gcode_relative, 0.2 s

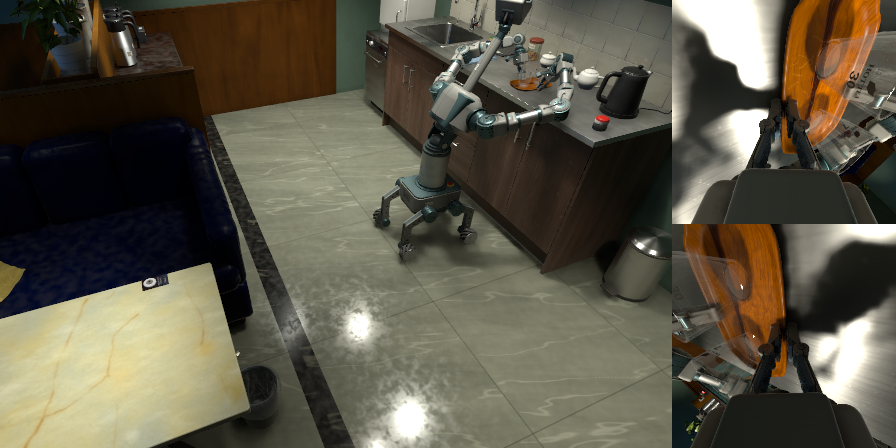R 599 -37 229, 0 50 -87, -1 -87 -50, 6. L 604 114 229, -1 -52 -86, -1 -86 52, 6. Base. Camera -1319 -1848 1207, 27 72 -64, 94 -35 0

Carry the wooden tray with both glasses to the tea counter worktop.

T1 G91 G1 X0.4 Y-0.2 Z0.8 A0.1 B-0.1 C0.0 S24.8
T2 G91 G1 X-0.3 Y-0.3 Z0.2 A0.0 B0.0 C0.0 S26.0
